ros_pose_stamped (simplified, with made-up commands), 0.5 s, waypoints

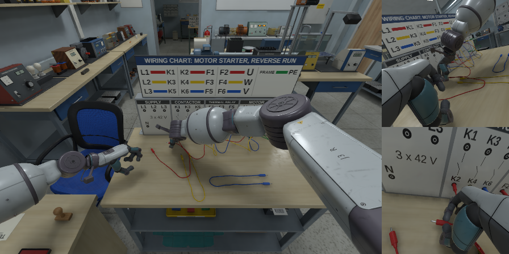R 864 105 841, 5 31 -95, 94 -33 -5, 0, tips 23 43 133, 30 68 136, 9 54 80. L 649 256 918, 19 -45 -87, -74 52 -43, 13, tips 24 -35 133, 26 -82 136, 9 -55 93. Base. Head 0 38. Camera 161 -1 1521, 79 0 -62, 0 -100 0
right_pose: {position: {x: 0.8639, y: 0.1052, z: 0.8411}, orientation: {x: -0.808, y: -0.567, z: -0.113, w: 0.112}}
right_gripper: {position: 0.0000}
right_thumb: {thumb_x: 0.0233, thumb_y: 0.0433, thumb_z: 0.1335}
right_index: {index_x: 0.0303, index_y: 0.0682, index_z: 0.1359}
right_middle: {middle_x: 0.0088, middle_y: 0.0542, middle_z: 0.0799}
left_pose: {position: {x: 0.6492, y: 0.2556, z: 0.9180}, orientation: {x: 0.418, y: -0.873, z: 0.251, w: 0.011}}
left_gripper: {position: 0.0130}
left_thumb: {thumb_x: 0.0240, thumb_y: -0.0348, thumb_z: 0.1333}
left_index: {index_x: 0.0257, index_y: -0.0818, index_z: 0.1358}
left_middle: {middle_x: 0.0089, middle_y: -0.0547, middle_z: 0.0928}
base: {forward: 0.0000, left: 0.0000, turn_left: 0.000}
head: {pan: -0.001, tilt: 0.663}

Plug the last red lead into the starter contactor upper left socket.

right_pose: {position: {x: 0.8616, y: 0.0922, z: 0.9154}, orientation: {x: -0.938, y: -0.282, z: -0.097, w: 0.175}}
right_thumb: {thumb_x: 0.0262, thumb_y: 0.0608, thumb_z: 0.1241}
right_index: {index_x: 0.0310, index_y: 0.0518, index_z: 0.1255}
right_middle: {middle_x: 0.0088, middle_y: 0.0564, middle_z: 0.0786}
left_pose: {position: {x: 0.6490, y: 0.2559, z: 0.9175}, orientation: {x: 0.418, y: -0.873, z: 0.251, w: 0.011}}
left_gripper: {position: 0.0129}
left_thumb: {thumb_x: 0.0241, thumb_y: -0.0350, thumb_z: 0.1332}
left_middle: {middle_x: 0.0089, middle_y: -0.0546, middle_z: 0.0922}
